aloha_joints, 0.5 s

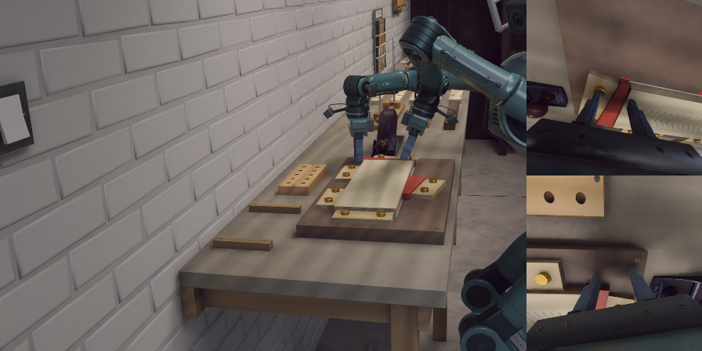R joints 91 19 -88 79 -89 93 46, 514 -59 46, 0 0 -100, 25 -97 0, 50. L joints 125 4 -113 115 94 -66 106, 373 -27 66, 37 3 -93, 1 100 4, 48. Torso joints 254. Base. Camera 186 1796 523, 31 -91 -27, -95 -30 -6
[2.182, 0.064, -1.972, 2.003, 1.648, -1.159, 1.851, 0.43, 1.596, 0.328, -1.529, 1.385, -1.558, 1.626, 0.807, 0.45, 0.254, 0.000, 0.000, 0.000]

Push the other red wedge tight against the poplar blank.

[2.175, 0.060, -1.981, 2.003, 1.646, -1.155, 1.851, 0.44, 1.595, 0.352, -1.526, 1.463, -1.553, 1.629, 0.861, 0.46, 0.253, 0.000, 0.000, 0.000]
